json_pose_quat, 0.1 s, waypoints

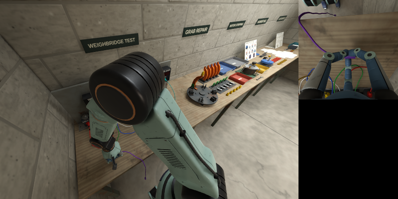R 315 233 908, 0 0 -100, 57 82 0, 7, tips 0 -5 145, 7 4 142, -19 11 146. Base. Camera 40 167 1567, 62 -38 -69, -52 -85 0
{"arm": {"position": [0.315, 0.233, 0.908], "rotation": [0.002, 0.297, 0.955, 0.001], "gripper": 0.007, "thumb": [0.000, -0.005, 0.145], "index": [0.007, 0.004, 0.142], "middle": [-0.019, 0.011, 0.146]}, "base": [0.000, 0.000, 0.000]}

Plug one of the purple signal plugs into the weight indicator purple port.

{"arm": {"position": [0.311, 0.245, 0.887], "rotation": [0.005, 0.309, 0.951, 0.008], "gripper": 0.000, "thumb": [0.000, 0.005, 0.140], "index": [0.000, 0.000, 0.138], "middle": [-0.005, 0.000, 0.138]}, "base": [0.000, -0.001, -0.001]}
